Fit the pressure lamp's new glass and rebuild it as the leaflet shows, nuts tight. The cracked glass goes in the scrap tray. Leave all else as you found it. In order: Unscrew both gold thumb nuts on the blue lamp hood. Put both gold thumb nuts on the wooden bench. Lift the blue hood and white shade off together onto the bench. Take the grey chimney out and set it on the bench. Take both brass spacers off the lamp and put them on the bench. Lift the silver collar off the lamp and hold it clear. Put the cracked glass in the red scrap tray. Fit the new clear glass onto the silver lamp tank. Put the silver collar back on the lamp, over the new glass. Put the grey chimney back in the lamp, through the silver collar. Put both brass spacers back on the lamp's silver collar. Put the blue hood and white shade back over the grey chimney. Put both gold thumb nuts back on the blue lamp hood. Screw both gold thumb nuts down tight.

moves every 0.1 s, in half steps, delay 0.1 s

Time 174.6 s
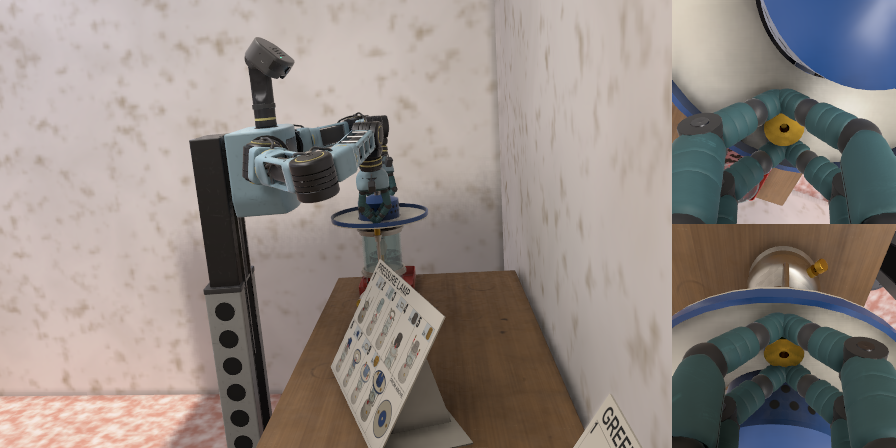C512 R517578635503598518404498528000t519496630i519503630m481505631r481497630e481538558 L524578684497598482400496492000t519501629i519494631m481497630r481504631e515530769

R499498502505646528500 L499500502496644474500
R499498502505644528500 L499500502495644472500
R499498502505644528500e500492498 L499500502495646472500
R499498502504638526500 L497500503496638474500
R499498502502600518500t499500500i500498499m500497498r500501499 L499498502498600482500t499502501i500503498m500502499r500496498
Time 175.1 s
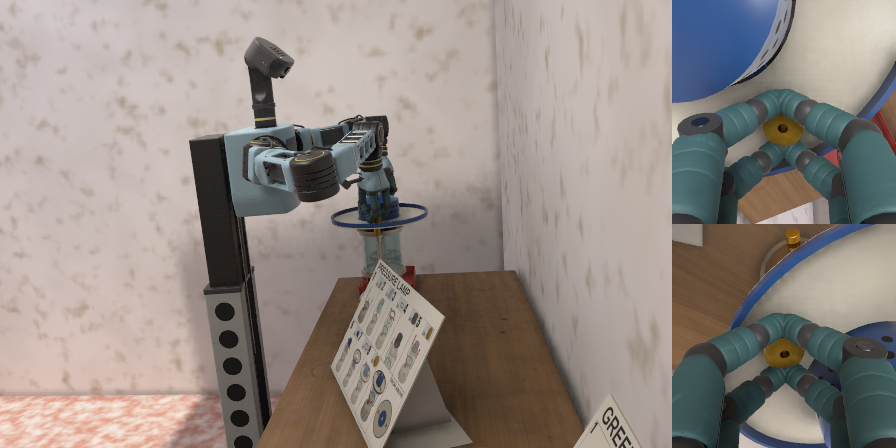C512 R517579635503598518486482597000t519496630i519503630m481504630r481498630e481537558 L524578684497598482450514586000t519501629i519495631m481496630r481503630e515532769

R499496502500548508500t499494501i500506500m500505500r500493501 L498496500498548492500t499509502i500496500m500495501r500505500
R498492500499474496500t500490501i500511501m500510501r500488502 L498492500501474506500t499513502i500491501m500490501r500510501e500492502
R498488500498414484500t500491501i500511501m500510501r500488502 L497488503502414516500t499512502i500491501m500489501r500511501e499486502
R498486500497376478500t500492500i500510501m500509501r500489501 L496488501503376522500t500509501i500492501m500490501r500510501e499482502
R496488501496360474500t500497500i500505500m500504500r500495500 L498490500504360526500t500503500i500496500m500495500r500505500e499484502
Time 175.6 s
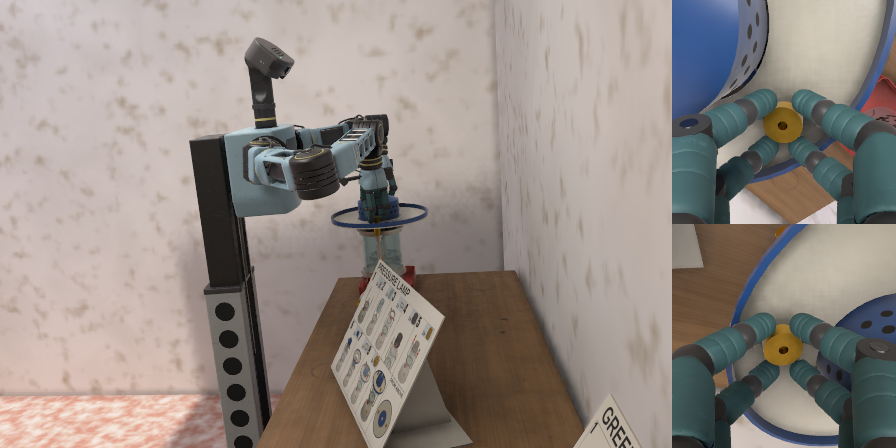C512 R517577635503598518462484591012t519485631i519514631m481514631r481486631e481536558 L524577684497598482430511571013t518515631i519486632m481486631r481514631e515531769

R496492501495356472500i500501500m500501500r500499500 L498494500504356526500i500499500m500499500r500501500e499486502
R498496500495354472500t500501500 L499496502504354526500t500499500
R499498502495354472500m500499500 L497498503504354526500t500499500i500501500m500501500
R499500502495354472500i500499500r500501500 L498498500504354526500
R499500502495356472500 L498498500502356526500e498484499
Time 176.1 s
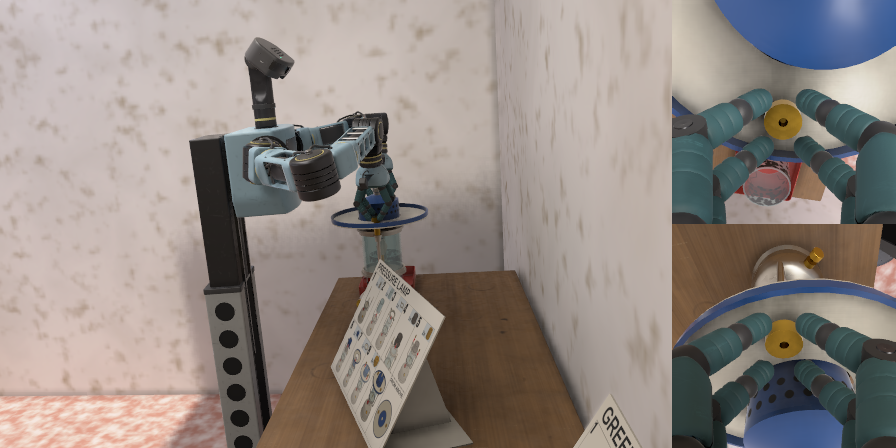C512 R517576635503598518401501513014t519485631i519515631m481515631r481485631e482537558 L524576684497598483403493476014t519515631i519485631m481485631r481515631e515528769

R498500500495356472500 L498498500502356526500
R496498501496356474500 L498498500502356526500
R496498501496354474500e502500501 L496498501504354526500
R496498501495354472500 L496500501504354526500
R498500500495356472500 L498500500505354528500
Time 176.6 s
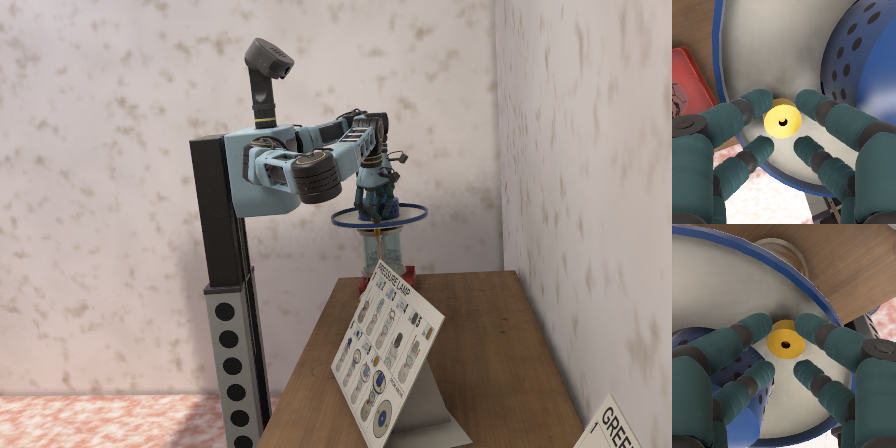C512 R517576635502598518441516421013t519485631i519515631m481515631r481485631e482538558 L524576684497598482474482405013t519515631i519485631m481485631r481515631e514525769

R498500500495356472500 L498498500504356526500e498484500
R498500500496356474500 L499498502505356528500
R498498500496354474500 L499500502504356526500
R498498500498354474500 L498500500504354526500
R498498500497354472500 L498500500504354526500e498482499
